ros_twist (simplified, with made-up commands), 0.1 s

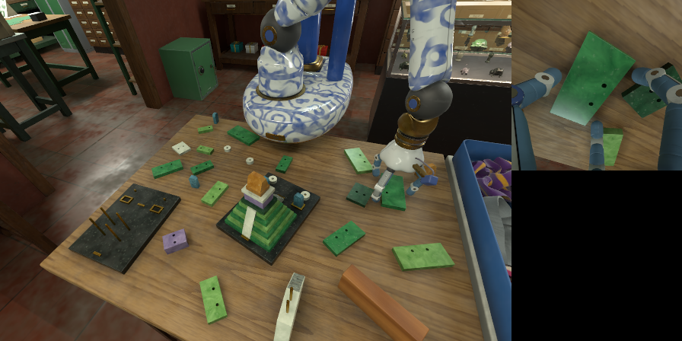R 252 359 819, -1 0 -100, 4 -100 0, 92, tips 0 -54 147, 47 27 147, -47 27 147. Base. Camera 776 228 1318, -65 -31 -69, -37 93 -7

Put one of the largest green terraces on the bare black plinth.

twist: {linear: {x: -0.003, y: -0.003, z: -0.014}, angular: {x: 0.00, y: 0.00, z: 0.00}}
gripper: {position: 0.092}
thumb: {thumb_x: 0.000, thumb_y: 0.000, thumb_z: 0.000}
index: {index_x: 0.000, index_y: 0.000, index_z: 0.000}
middle: {middle_x: 0.000, middle_y: 0.000, middle_z: 0.000}
cmd_vel: {linear: {x: 0.000, y: 0.000}, angular: {z: 0.00}}
